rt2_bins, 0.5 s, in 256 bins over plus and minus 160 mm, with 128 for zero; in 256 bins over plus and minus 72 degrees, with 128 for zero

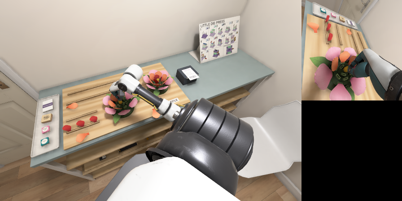R 457 -320 106, 0 0 -100, 94 35 0, 0, tips 14 40 125, 17 51 125, 6 43 71, -10 40 63, -21 39 57. Base. Head -53 53. Camera 36 -64 691, 36 -48 -80, -80 -60 0

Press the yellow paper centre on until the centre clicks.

0 128 129 118 128 128 128 254 129 135 126 129 120 125 128 127 128 128 128 126 128 129 127 128 128 128 128 128
